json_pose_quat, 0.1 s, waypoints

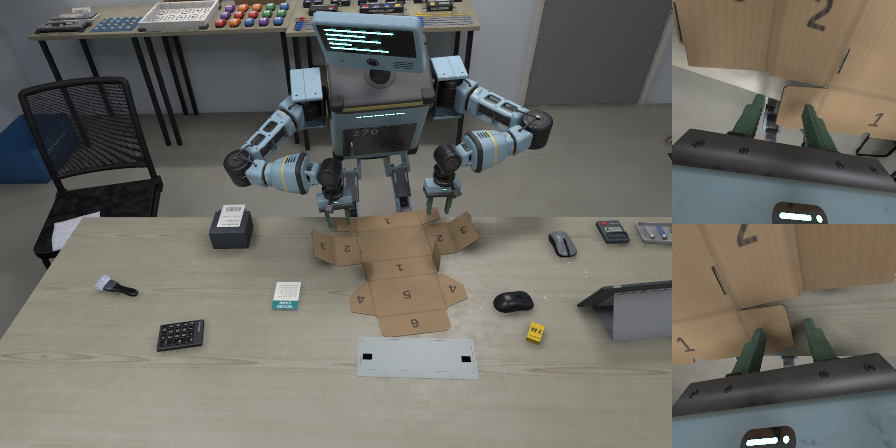R 411 -180 25, 0 8 -100, 3 -100 -8, 51. L 408 157 35, 1 -8 -100, 2 -100 8, 51. Base. Camera 1717 -209 1169, -75 1 -66, 7 100 -6
{"right": {"position": [0.411, -0.180, 0.025], "rotation": [0.038, -0.999, -0.013, -0.001], "gripper": 0.051}, "left": {"position": [0.408, 0.157, 0.035], "rotation": [0.038, 0.999, 0.012, 0.003], "gripper": 0.051}, "base": [0.000, 0.000, 0.000]}

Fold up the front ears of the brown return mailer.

{"right": {"position": [0.411, -0.179, 0.016], "rotation": [0.042, -0.999, -0.013, -0.001]}, "left": {"position": [0.408, 0.158, 0.027], "rotation": [0.043, 0.999, 0.012, 0.000]}, "base": [0.000, 0.001, 0.000]}
